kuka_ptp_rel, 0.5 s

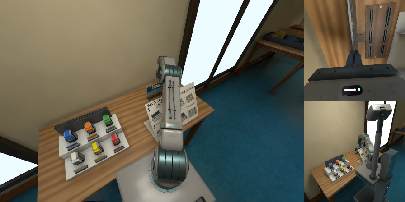R joints 33 65 9 49 -9 67 60, 666 -343 132, 0 0 -100, -100 -8 0, 3. Torso joints 598. Base. Camera -7 112 788, 59 -32 -74, -47 -88 0

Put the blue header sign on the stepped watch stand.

PTP_REL {A1 -6.24, A2 -15.29, A3 1.76, A4 23.43, A5 -1.19, A6 -7.98, A7 11.97}
GRIP(0.0)
